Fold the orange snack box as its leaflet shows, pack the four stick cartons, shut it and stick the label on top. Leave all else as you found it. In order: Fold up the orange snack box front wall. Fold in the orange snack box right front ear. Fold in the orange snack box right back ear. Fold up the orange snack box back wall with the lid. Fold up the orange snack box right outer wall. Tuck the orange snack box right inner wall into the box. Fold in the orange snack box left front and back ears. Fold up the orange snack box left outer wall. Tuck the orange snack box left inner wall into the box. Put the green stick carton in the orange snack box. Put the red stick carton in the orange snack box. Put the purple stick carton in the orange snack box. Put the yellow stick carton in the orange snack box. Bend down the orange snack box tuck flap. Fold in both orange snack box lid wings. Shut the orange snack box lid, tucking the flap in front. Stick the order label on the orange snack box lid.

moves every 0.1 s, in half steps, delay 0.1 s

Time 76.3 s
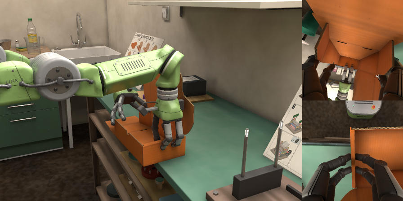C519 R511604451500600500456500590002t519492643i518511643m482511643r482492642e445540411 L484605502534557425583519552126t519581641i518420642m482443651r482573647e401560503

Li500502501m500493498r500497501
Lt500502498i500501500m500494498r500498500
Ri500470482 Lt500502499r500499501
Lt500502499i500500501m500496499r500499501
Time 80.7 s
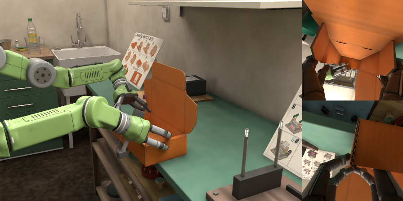C519 R509601452576552538446519582003t519490645i518510644m482507643r482496643e400562382 L484605502534557425583519552126t519587637i518417641m482431647r482576645e401560503

R497536499t500513495 Lt500488506i500520507m500521504r500476506
R497538499 Lt500487505i500523507m500523503r500471506
R497542497 Lt500494503i500520507m500514502r500476506
R498542496 Lt500503499i500515506m500501501r500483505
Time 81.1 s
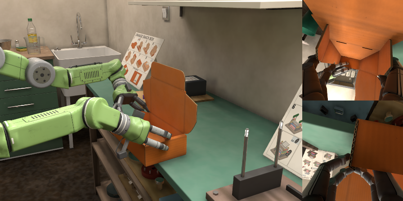C519 R509602452576552538446518582003t518489646i518509644m482507643r482496642e400563382 L483605502534557425583519553126t519575643i518421643m482453651r482571647e401560503

Lt500507497i500510504m500490499r500490503
Lt500508496i500506503m500485498r500493503
Li500503501m500485497r500497501
Li500501501m500488498r500498501
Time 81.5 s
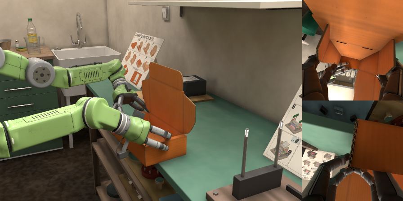C519 R509602452576552538446518582003t518489646i518509643m482507643r482496642e400563382 L483605502534557425583519552126t519583640i518420643m482444651r482572647e402560503

R498542496 Lt500502499m500492498r500499501
Lt500502499i500500501m500494498
Lt500502499i500501500r500499500
Li500501500m500497499r500499500
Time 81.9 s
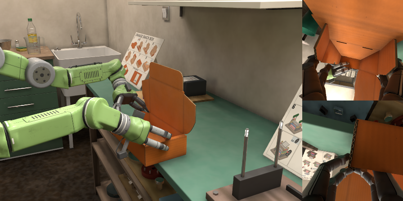C519 R509602452576552538446518582003t518489646i518509643m482507643r482496642e400563383 L483605502534557425583519552126t519586638i518418642m482433648r482575646e402560503

Li500501500
Lt500501500m500498500
hold
Rt500512495i500489496m500492497r500508497 Lt500499500m500501500
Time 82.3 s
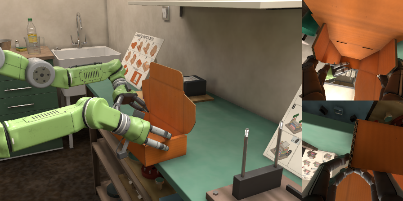C519 R509602452576552538446518582003t518489646i518509643m482507643r482496642e400563383 L483605502534557425583519552126t519588638i518418641m482431648r482575646e402560503

R498544496t500510496i500492497m500494498r500506498 Lt500496502i500506503m500506502r500493503
Rt500509497i500493498m500496499r500504499 Lt500493504i500511505m500512503r500488504
Rt500508497i500495499m500497499r500502500 Lt500492504i500515506m500515503r500484505
R497544495t500508497i500496499m500497499 Li500515506m500512502r500484505
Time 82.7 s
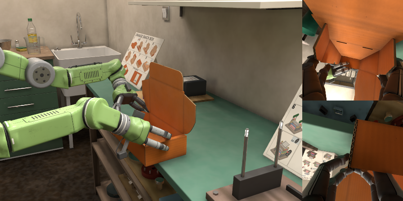C519 R509602452576552538446518582004t518488646i518509644m482508644r482496642e400563383 L483605502534557425583519552126t519583640i518420642m482438650r482572647e402560503

Rt500508497m500498499r500501500 Lt500499501i500512505m500505501r500487504
Rt500507497i500497499 Lt500504498i500508503m500497499r500491502
Rt500507498m500498499r500500501 Lt500506497i500506503m500492499r500494502
Lt500503498i500503501m500491498r500497501
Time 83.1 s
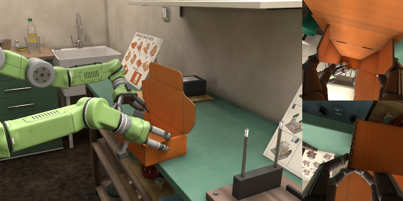C519 R509602452576553539446517582005t518488646i518509644m482509644r482496642e400563383 L483605502534557425583519552126t519582641i518420642m482444651r482572647e402560503

Lt500502499i500502501m500491498r500499501
Ri500498499m500498499r500499501 Lt500502499i500501501m500493498r500499501
Li500501501r500499501
Rt500507498 Lt500502499i500501500m500496499r500499500
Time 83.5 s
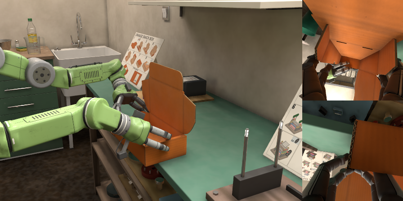C519 R509602452576553539446517582005t518487647i518509644m482509644r482496642e400563383 L483605502534557425583519552126t519586639i518417642m482434649r482574647e401560503

R497532495t500503499i500499500m500499500r500500501 Lr500499500
R497520495t500499500i500500501m500500501r500500501 Li500501500
R497508495i500501500m500501500r500499500 Lm500498499r500501500
R497500495t500498500i500502500m500502500r500498500
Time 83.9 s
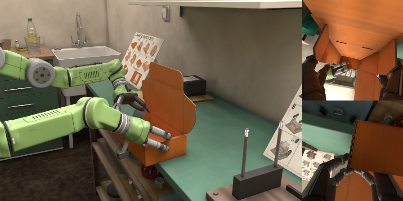C519 R509602452576553538446518582007t518486647i518510645m482510645r482496642e400562382 L484605502534557425583519552126t519588638i518416640m482431648r482574646e401560503

R497496495m500502499r500497500 Lt500497501i500507504m500504501r500495502
R498496496t500497500i500503500m500504500r500496501 Lt500495502i500511505m500509502r500491503
R502478499495504513500t500491500i500512501m500511501r500487503 Lm500508502
R505450506488508541500t500486499i500521501m500517502r500480503 Lt500493504i500513506m500510501r500488503
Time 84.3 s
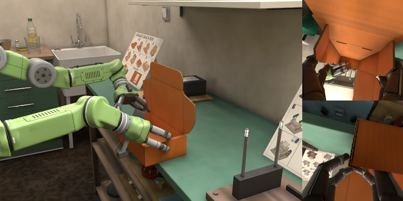C519 R509602452575554537446519582013t518483647i518512644m482513644r482493642e401562383 L484605502534557425583519552126t519584639i518419642m482436649r482572647e401560503

R500442533480512562500t500483500i500523502m500521502r500475504 Lt500494504i500513506m500508501r500487503
R489458567476512573500t500484500i500519501m500519501r500477502 Lt500494503i500514506m500508500r500486503
R485484582476514573500i500510501m500512501 Lt500496502i500516506m500507501r500485504
R487504581479512565500m500506500e619438610 Lt500501500i500512505m500501500r500489503
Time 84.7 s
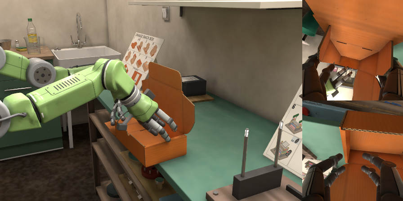C519 R507594460548585523448507585057t518464647i518536646m482535646r482466647e422550400 L484605502534557425583519552126t519577643i518420643m482446650r482570647e401560503

R494532562483508550500e594458589 Lt500505498i500509504m500495499r500493502
R503560540491506533500e568482561 Lt500506498i500508504m500492499r500495502
R509574520495504518500e544504537 Lt500504498i500507503m500491498r500497501e501500502
R509570509498502510500 Lt500502499i500506503m500493499r500498501
